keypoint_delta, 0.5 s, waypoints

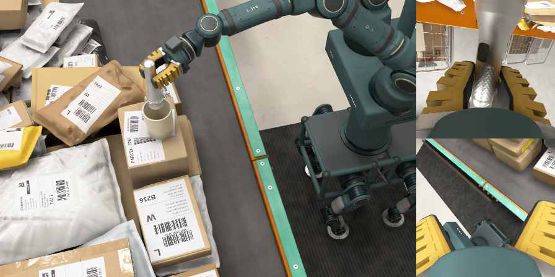R 82 1190 1402, -12 67 -73, -85 31 43, 87. L -179 1170 993, -74 13 -66, 67 0 -74, 26. Camera 1679, -3 82 56, 100 3 0

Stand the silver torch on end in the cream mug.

R500500500 L500548499486499514513499485
